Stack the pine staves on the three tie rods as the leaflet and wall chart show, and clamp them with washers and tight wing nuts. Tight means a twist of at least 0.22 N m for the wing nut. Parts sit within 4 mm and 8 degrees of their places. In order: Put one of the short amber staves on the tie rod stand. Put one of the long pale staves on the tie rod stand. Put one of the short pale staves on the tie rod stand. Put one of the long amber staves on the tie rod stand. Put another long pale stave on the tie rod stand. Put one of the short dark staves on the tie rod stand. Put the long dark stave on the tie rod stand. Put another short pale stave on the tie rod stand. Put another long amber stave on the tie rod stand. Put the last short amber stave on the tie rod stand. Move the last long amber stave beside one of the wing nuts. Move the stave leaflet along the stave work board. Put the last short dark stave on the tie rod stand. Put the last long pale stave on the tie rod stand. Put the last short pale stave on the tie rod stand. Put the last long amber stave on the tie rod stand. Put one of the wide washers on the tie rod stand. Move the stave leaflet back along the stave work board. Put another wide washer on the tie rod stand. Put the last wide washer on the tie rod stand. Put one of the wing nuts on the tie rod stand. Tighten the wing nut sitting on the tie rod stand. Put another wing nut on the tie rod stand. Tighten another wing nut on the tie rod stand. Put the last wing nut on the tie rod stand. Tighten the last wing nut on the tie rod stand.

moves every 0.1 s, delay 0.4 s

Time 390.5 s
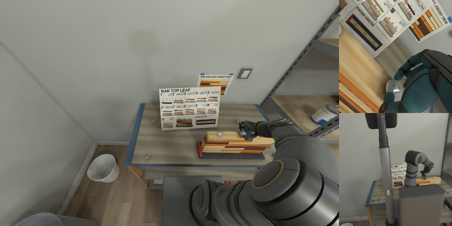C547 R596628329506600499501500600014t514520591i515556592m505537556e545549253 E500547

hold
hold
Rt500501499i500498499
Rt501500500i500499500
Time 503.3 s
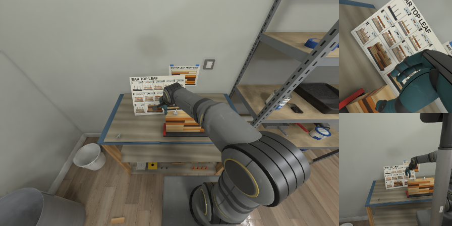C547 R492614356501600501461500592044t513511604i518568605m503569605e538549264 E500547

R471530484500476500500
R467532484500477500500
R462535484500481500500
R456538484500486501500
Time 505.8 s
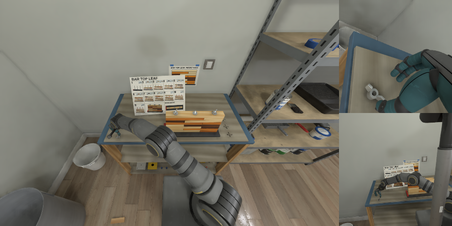C547 R412662353500600500419500559044t513511604i518568605m503568605e495589297 E500547

R501521500500501500500t500511498i500493499m500497499
R502517500t500501500i500499500m500499500
R501510500t500507499i500494499m500496499
R501505500t500495501i500503501m500500501
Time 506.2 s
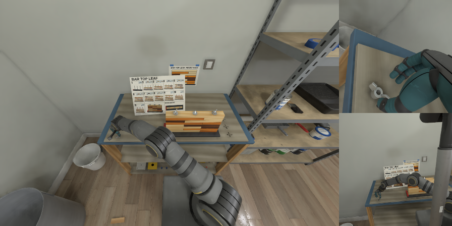C547 R412667353500600500421500561036t513515604i518563605m503564605e494590296 E500547

hold
hold
Ri500502500
Ri500502500
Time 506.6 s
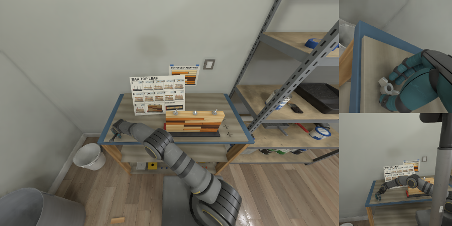C547 R412673353500600500421500562026t513521604i518558605m503561605e493594297 E500547

Rt500505500i500494500m500494500
Ri500495500
Ri500494500m500494500
Rt500504500i500494500m500494500
Rt500504500i500494500m500494500
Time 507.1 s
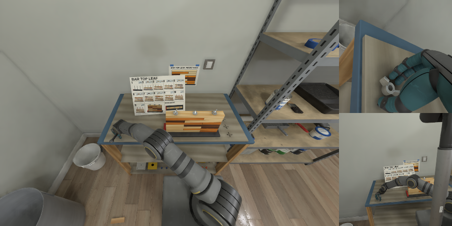C547 R412673353500600500421500562031t513517604i518561606m503561606e493594297 E500547

Ri500493499m500494499
Rt500504500i500493499m500494499
Rt500504500i500494500m500495500
Rt500499500i500501500m500496500
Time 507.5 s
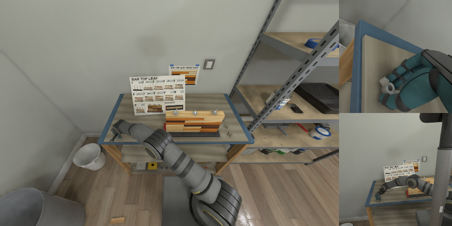C547 R412673353500600500421500562020t513522604i518555606m503554606e493594297 E500547

Rt500501500i500499500m500499500
Rt500506498i500496498
hold
hold
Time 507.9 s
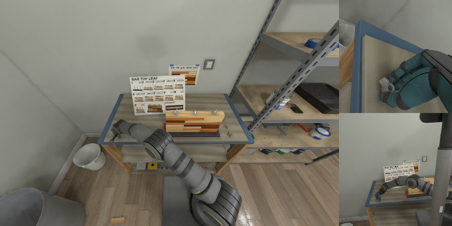C547 R412673353500600500421500562012t513524605i518549606m503547606e493594297 E500547

Rm500499499
Rt501505499i499496499
hold
hold
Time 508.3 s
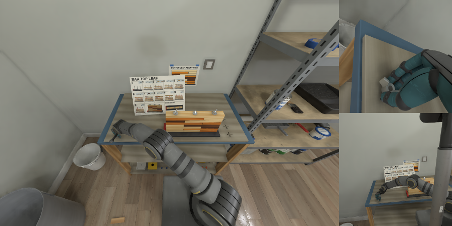C547 R412673353500600500421500562011t513525604i518549605m503548605e493594297 E500547

hold
hold
R501497501
R501495500t501506499
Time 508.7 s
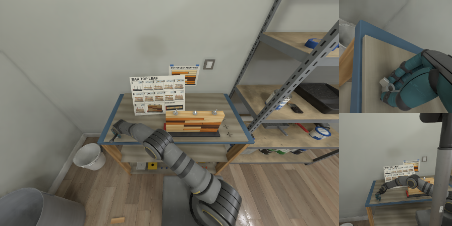C547 R412673353500600500421500562011t513525604i518549605m503547605e493594297 E500547

R501492500
R501489500
R501486500
R501483500
R501480500i500495499
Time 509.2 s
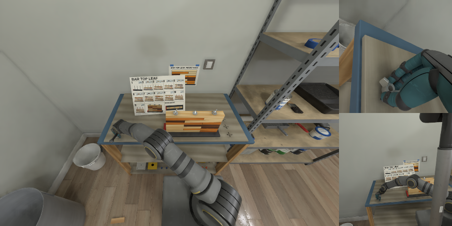C547 R412673353500600500421500562011t513525604i518549605m503547605e493594297 E500547

R501479500m500498500
R501484500
hold
hold
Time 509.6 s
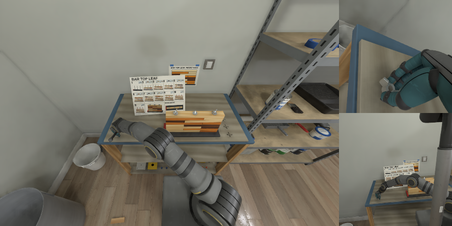C547 R412668353500600500421500562011t513525605i518549606m503548605e494591296 E500547

hold
R501499501
hold
R505493500
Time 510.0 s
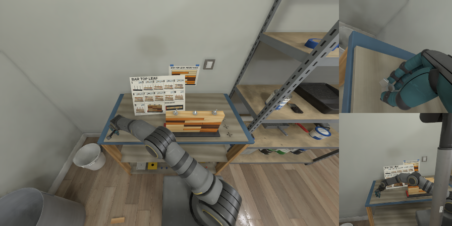C547 R412663353500600500421500562011t513525605i518549606m503547605e494589296 E500547

R511482500
R523470499
R537462499
R549460498
R557460497
R561463497500503500500
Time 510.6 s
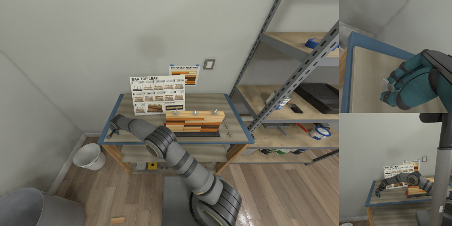C547 R413662353500600500421500562011t513525605i518549606m503547605e495587295 E500547

R563465497499507500500
R564467498499512500500
R565468498499516499500
R565468499500518499500
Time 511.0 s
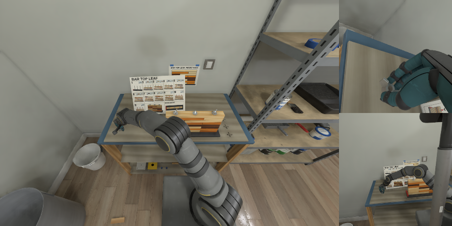C547 R429648352499600501421499562010t513525605i518549606m503547605e510568292 E500547

R566469500500520500500
R566470501500521500500
R566471503499522500500
R566471504499523500500
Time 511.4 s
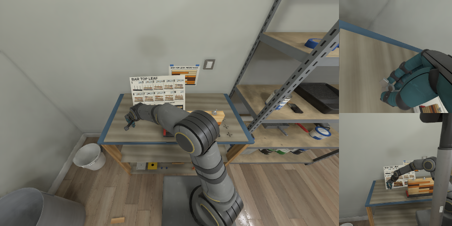C547 R447638352499600501429499570010t513525605i518549606m503547605e519558285 E500547

R566472506500524500500
R567473507500525500500
R567474509500525500500
R567475510500525500500
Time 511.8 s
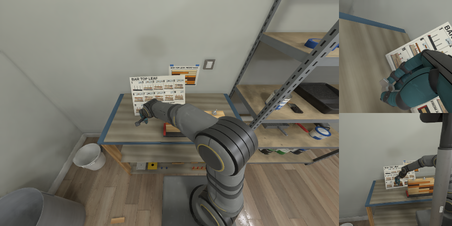C547 R471627352498600501449498586010t513525605i518549606m503547605e532550271 E500547

R567476511500525500500
R567476512500525500500
R567477513500524500500
R567480514500522500500
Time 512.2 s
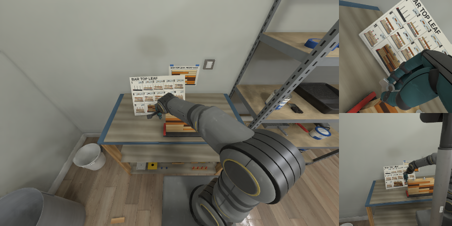C547 R490619354498600502471498596010t513525605i518549606m503547605e538549264 E500547

R568483515501521499500
R567493514501520499500
R565504514501518499500
R555518511500515500500
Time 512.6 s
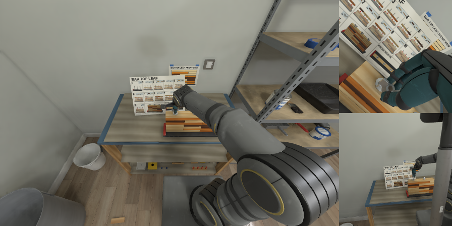C547 R512611358498600503499497600010t513525605i518549606m503547605e543548259 E500547

R539529508500512500500i499495498m501498499
R522529504500508500500
R510520502
hold
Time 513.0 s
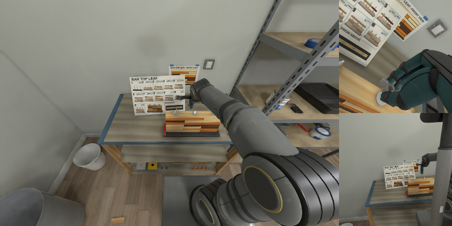C547 R536608363499600504524496597010t513525605i518549606m503547605e544548259 E500547

hold
hold
hold
R495501504
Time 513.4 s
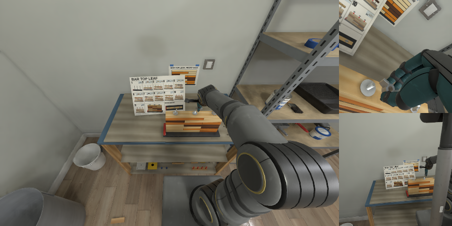C547 R544616364499600504533497594010t513525605i518548606m504547605e543548262 E500547

R491503507500500499500
R489506508
R491507507
R494507504
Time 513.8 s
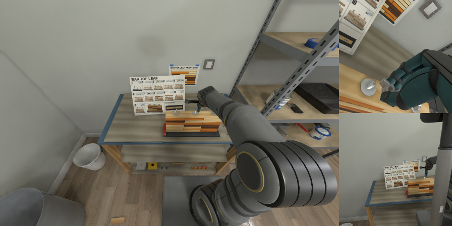C547 R544617365499600504533496594010t513525605i518548606m504547605e543548262 E500547

R497505502501500500500
R500505501
R501504501
R501505501
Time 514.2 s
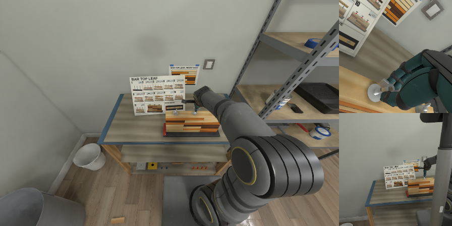C547 R541619367500600504533496594010t513525605i518548606m504547605e542549265 E500547

hold
R501503500
hold
hold
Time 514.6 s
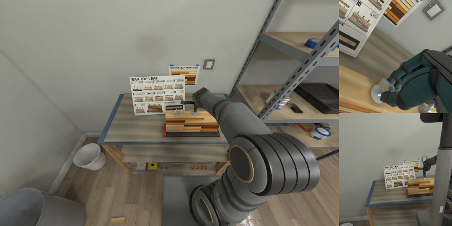C547 R540621367500600505533495594010t513525605i518548606m504547605e541549266 E500547

hold
R500503501
R500505501
R500507500
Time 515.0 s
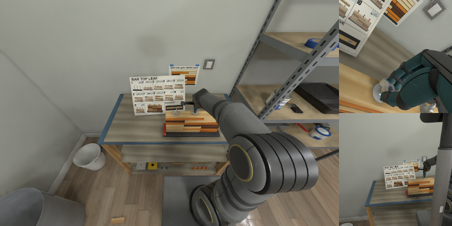C547 R541621367500600505533495594010t513525605i518548606m504547605e541549266 E500547

R501506500
hold
hold
hold
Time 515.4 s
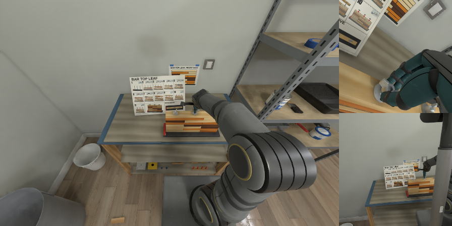C547 R540623367500600505533495594010t513525605i518548606m504547605e541549266 E500547

hold
Rt500503499i500498499m500499499
R501499500t499500500i500499500m500499500
Rt500499500i500501500m500501500
Rt500498500i500502500m500502500
Rt500498500i500502500m500503500
Rt500497500i500503500m500503500
Rt500492500i500509500m500511500
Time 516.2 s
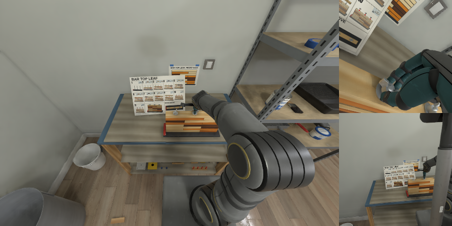C547 R541624367500600505533495594012t513524605i518550606m504548606e541549267 E500547

Rt500488500i500514500m500513500
Ri500513500m500513500
Rt500495500m500509500
hold
hold
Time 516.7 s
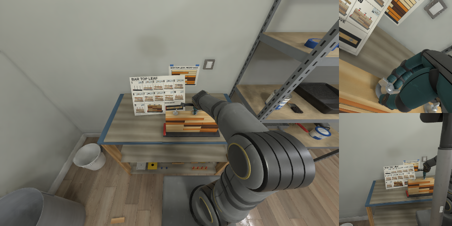C547 R541624367500600505533495594024t513519605i518556606m504555605e541549267 E500547

hold
hold
R499498501499500500500
R497497502497500500500
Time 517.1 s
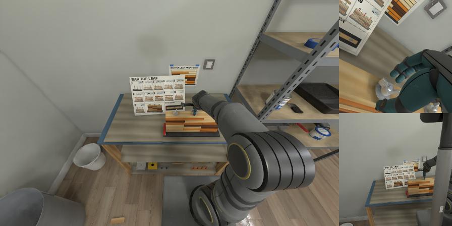C547 R541624367500600505533495594043t513512605i518567606m504567606e541549267 E500547

R495495503
R494495503496500500500
R497496503
R502498504
R503499507
R499500511500499500500
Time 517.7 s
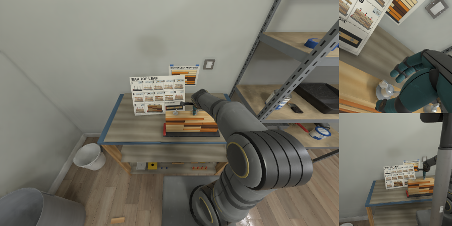C547 R539623367500600502533498594043t513512605i518567606m504567606e540549268 E500547

R495500515500498500500
R494500517500497500500
R497500517500497500500
R502500517500497500500
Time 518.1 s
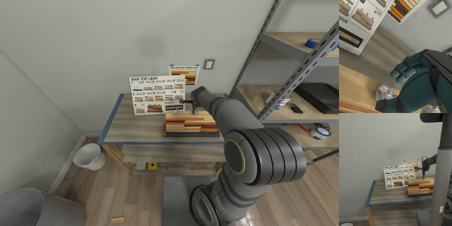C547 R539622369500600500533500594043t513512605i518567606m504567606e539549270 E500547

R507500516500497500500
R512500514t501503500
R515500510500497500500t500504500
R517500505t500505500
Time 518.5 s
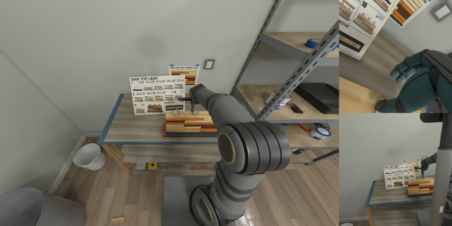C547 R538622373501600500531500595044t513510605i518567606m504567606e538550273 E500547

R517500499501497501500t499506499
R516500494501497500500t498506499
R514500489500497500500t497505499
R510501485500497500500
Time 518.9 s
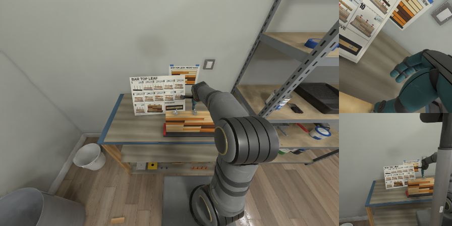C547 R541622378501600500527500596046t514509605i518567606m504567606e538551278 E500547

R505501483500497500500t495500500
R500501483500497500500t495498500
R495501484499497500500t495496500
R489501486499497500500t497494501
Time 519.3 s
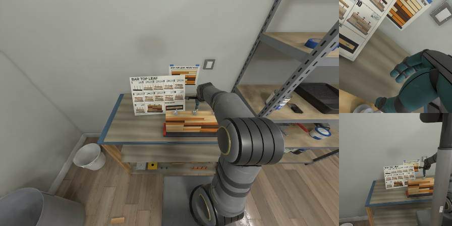C547 R545622376500600501524499597039t515516604i518567606m504567606e540550275 E500547

R485500491499497500500t498493501
R483500495500497500500t500492501
R482500501500497500500t502493500
R483500506500497500500t503494500
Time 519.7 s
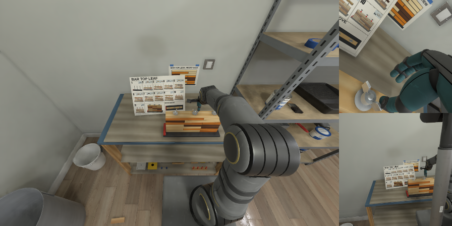C547 R545622371500600501522499598036t511518604i518567606m504567606e541550271 E500547

R486500511500497500500t505495500
R490500515
R495500517500498501500t506500501
R500500518500498501500t506503501
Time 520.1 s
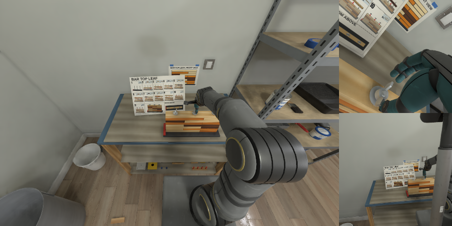C547 R540622369500600500518500598042t508512604i518567606m504567606e540549269 E500547

R506500517500497500500t505505501
R511500515501497500500t504507500
R514500511501497500500t502508500
R517500506501497500500t500508499
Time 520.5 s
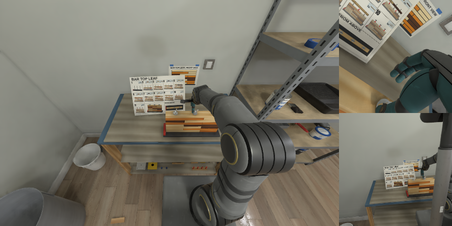C547 R536622373500600500515500599049t511506604i518567606m504567606e539550273 E500547

R517500500500497500500t499508499
R517500495500497500500t497507499
R514500490t496505500
R511500486500497500500t495502500
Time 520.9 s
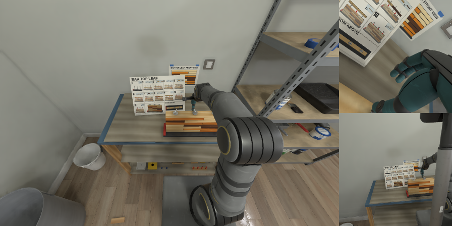C547 R539622378500600500512500599047t516508605i518567606m504567606e539551277 E500547

R506501484t494500500
R501501483499497500500t494497500
R495501483499497500500t494495500
R490501485500497500500t496493500
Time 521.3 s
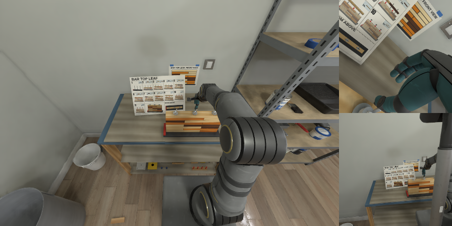C547 R544622377500600501509499600039t517516604i518567606m504567606e541551276 E500547

R486500490500497500500t497492501
R484500495500497500500t500491501
R486500500t502492501
R491500501
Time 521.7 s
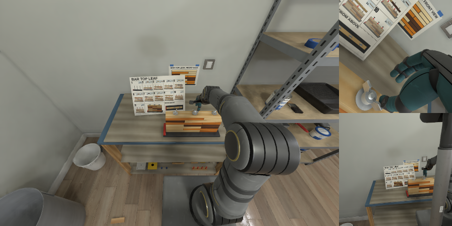C547 R544622372500600500506500600035t512519604i518567606m504567606e541550272 E500547

Rt505496500
Rt506498500
Rt506500500
Rt506501500
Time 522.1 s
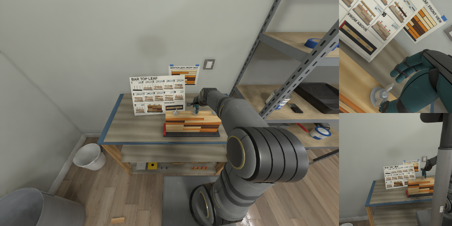C547 R539623370500600500502500600044t508511604i518567606m504567606e541549270 E500547

Rt505502500
Rt505503500
Rt504503500
Rt503503500
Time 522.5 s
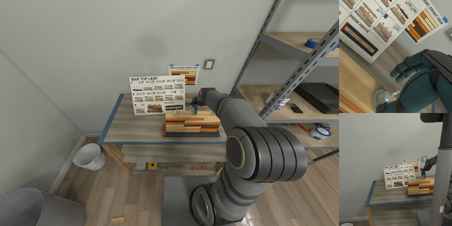C547 R539622370500600500502500600046t511508604i518567606m504567606e541549270 E500547

Rt503503500
R497500502500499500500t502504500
R493500505500498500500
R489500509
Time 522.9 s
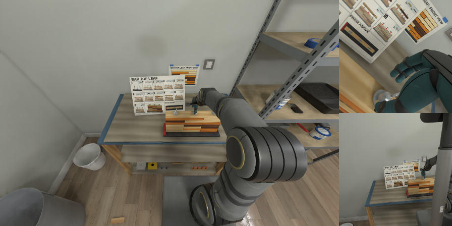C547 R539622370500600500502500600045t513509604i518567606m504567606e541549270 E500547

R489500513500498500500t502504500
R493500516500497500500t502504500
R499500517500497500500
R505500517500497500500t501504500
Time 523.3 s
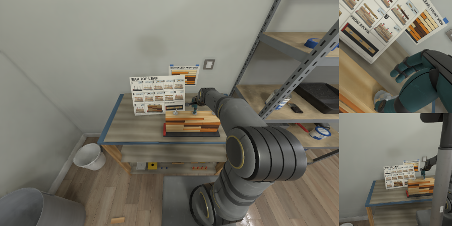C547 R538623370500600500501500600044t514511604i518567606m504567606e541549270 E500547

R510500515
R514500511500497500500t498504500
R516500506
R517500501500497500500t496503500
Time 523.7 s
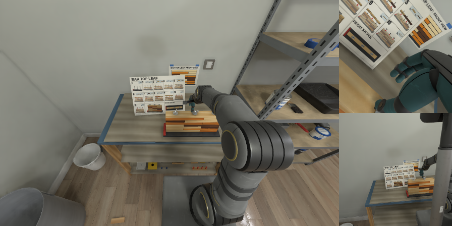C547 R535623375500600500498500600043t515511605i518567606m504567606e540551276 E500547

R516500496500497500500t496502500
R514500492500497500500t495501500
R512500487500497500500t495500500
R507501484500497500500t495498500
